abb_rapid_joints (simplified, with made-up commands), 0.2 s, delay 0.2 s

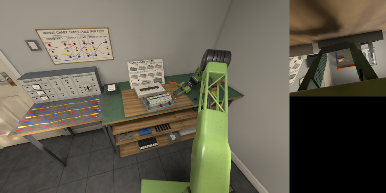R joints 16 57 80 43 89 28, 901 -66 50, -32 80 -51, -91 -41 -7, 51. Torso joints 581. Base. Head 3 38. Camera 26 200 694, 78 4 -62, 6 -100 0
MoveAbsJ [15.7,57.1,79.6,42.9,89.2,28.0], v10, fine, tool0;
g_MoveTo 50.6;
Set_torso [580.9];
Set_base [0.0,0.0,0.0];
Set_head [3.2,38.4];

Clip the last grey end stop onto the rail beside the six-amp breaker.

MoveAbsJ [15.0,54.1,81.9,41.1,86.1,4.4], v60, fine, tool0;
g_MoveTo 36.2;
